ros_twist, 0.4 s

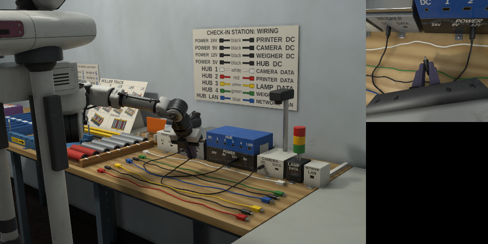R 778 11 62, 48 15 -86, 28 -96 -1, 11. Base. Camera -360 -1030 523, 71 67 -21, 68 -73 -4

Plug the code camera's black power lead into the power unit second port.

twist: {linear: {x: 0.097, y: -0.123, z: -0.038}, angular: {x: 0.00, y: 0.01, z: -0.59}}
gripper: {position: 0.000}
cmd_vel: {linear: {x: 0.000, y: 0.000}, angular: {z: 0.000}}
